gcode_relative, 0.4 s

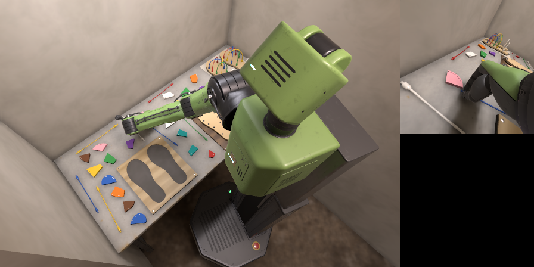R 295 -534 18, 7 -20 -98, -85 -53 5, 0, tips 15 39 125, 16 57 125, 6 43 74, -10 40 66. Base. Camera 311 186 1105, -20 -45 -87, -92 38 1

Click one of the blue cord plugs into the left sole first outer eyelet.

G91 G1 X0.0 Y-0.2 Z-2.2
M100 (thumb) 0.0 2.1 0.1
M100 (index) -0.2 -2.9 -0.1
M100 (middle) 0.0 0.1 -3.5
M100 (ring) 0.0 1.0 -2.6
